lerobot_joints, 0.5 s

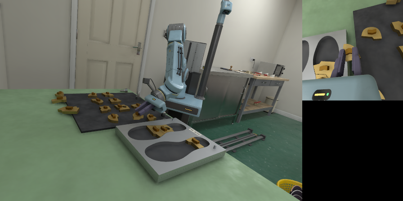R joints 5 48 16 99 -131 55 -57, 731 -41 72, 71 -49 -50, -57 -82 -1, 17. Torso joints 402. Camera 1356 172 336, -92 -25 -31, -31 94 17
{"j1.pos": 5.4, "j2.pos": 47.9, "j3.pos": 16.4, "j4.pos": 98.7, "j5.pos": -131.1, "j6.pos": 54.9, "j7.pos": -57.3, "grip.pos": 24, "t1.pos": 402.2}

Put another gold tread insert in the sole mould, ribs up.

{"j1.pos": -2.3, "j2.pos": 59.2, "j3.pos": 17.3, "j4.pos": 70.8, "j5.pos": -114.1, "j6.pos": 56.6, "j7.pos": -79.3, "grip.pos": 0, "t1.pos": 401.9}
